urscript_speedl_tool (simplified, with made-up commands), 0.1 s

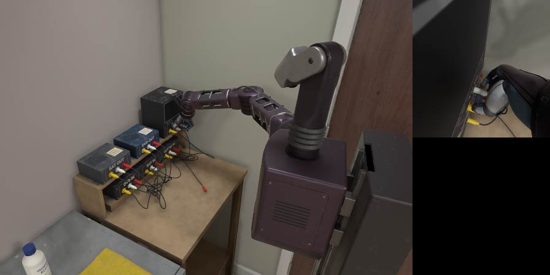R -115 658 1161, -60 80 -3, 50 40 76, 11, tips 14 23 90, 14 56 91, 6 37 57, -8 35 50, -18 34 45. Base. Camera 1619, 1 51 86, 100 -3 0

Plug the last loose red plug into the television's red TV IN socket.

speedl(in_tool([-0.034, -0.006, -0.075, 0.15, -0.15, -0.28]), a=5)
rq_move(221)
set_thumb([0.000, 0.000, 0.000])
set_index([0.000, 0.000, 0.000])
set_middle([0.000, -0.001, 0.015])
set_ring([0.000, 0.009, 0.003])
set_little([-0.004, 0.005, 0.011])
set_base([0.000, 0.000, 0.00])
